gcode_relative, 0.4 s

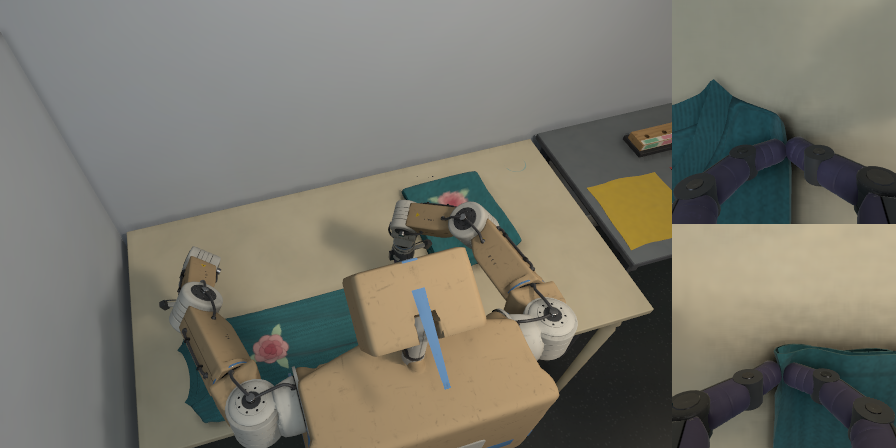R 473 -183 22, 0 -1 -100, -100 0 0, 0, tips 0 -9 144, 0 7 143. L 484 444 23, 0 26 -96, 100 0 0, 0, tips 0 9 144, 0 -6 143. Base. Camera -306 209 1409, 59 -15 -80, -28 -96 -3

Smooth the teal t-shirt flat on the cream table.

T1 G91 G1 X3.6 Y0.1 Z3.8 A0.0 B-0.7 C0.0 S17.4
T1 M100 (thumb) 0.0 -33.1 16.5
T1 M100 (index) 0.0 44.4 25.7
T2 G91 G1 X3.4 Y0.3 Z3.4 A-0.1 B-0.7 C0.0 S17.2
T2 M100 (thumb) 0.0 32.9 16.1
T2 M100 (index) 0.0 -44.2 24.3
